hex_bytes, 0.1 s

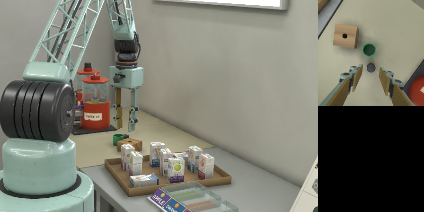R -122 553 1983, 0 100 0, -83 0 56, 53. Base. Camera 625, 1 23 97, 100 -3 0

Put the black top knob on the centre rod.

7FF7FF860800800800B26800800800
